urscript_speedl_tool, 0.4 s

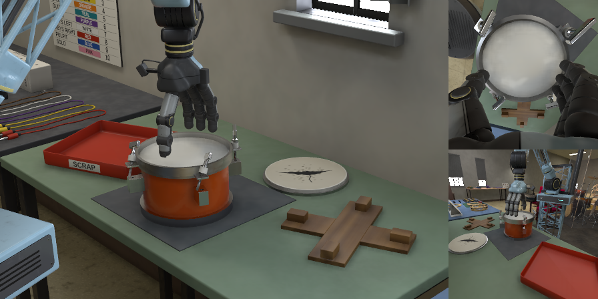R -104 576 1527, 0 100 0, 43 0 90, 139, tips 0 -82 176, 30 80 178, 0 80 178, -30 79 178. Camera 1555, -1 37 93, 100 3 0

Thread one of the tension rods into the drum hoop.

speedl(in_tool([0.001, 0.001, -0.079, 0.00, 0.00, 0.00]), a=5)
rq_move(22)
set_thumb([0.000, 0.000, 0.000])
set_index([0.000, 0.000, 0.000])
set_middle([0.000, 0.000, 0.000])
set_ring([0.000, 0.000, 0.000])
